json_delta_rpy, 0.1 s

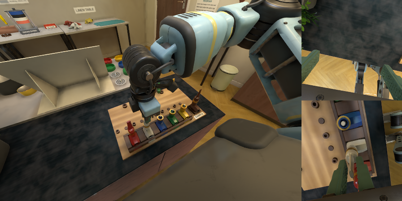R 410 -122 147, 1 -2 -100, -100 3 -1, 17. L 438 271 262, 0 0 -100, 0 -100 0, 110. Base. Head -29 48. Camera 222 -38 466, 59 -32 -74, -48 -88 0

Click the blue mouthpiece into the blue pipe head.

{"right": {"position": {"x": 1.3, "y": -0.3, "z": 20.3}}}
